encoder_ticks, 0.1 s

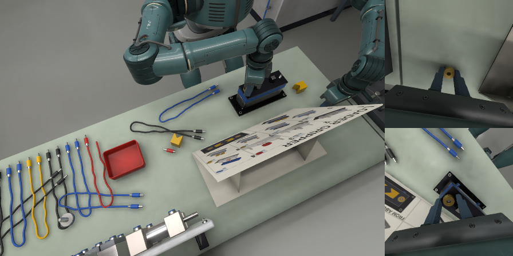R joints 101 29 -88 109 -79 93 24, 394 -68 109, 0 1 -100, -83 56 0, 35. L joints 92 35 -96 80 93 -85 45, 542 192 19, 0 0 -100, 0 -100 0, 24. Torso joints 246. Base. Camera 693 -380 667, -39 13 -91, 40 92 -4
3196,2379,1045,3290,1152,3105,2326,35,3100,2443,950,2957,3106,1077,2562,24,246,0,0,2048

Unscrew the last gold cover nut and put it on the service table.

3196,2379,1045,3289,1152,3105,2326,35,3098,2443,950,2957,3105,1079,2562,0,246,0,0,2048
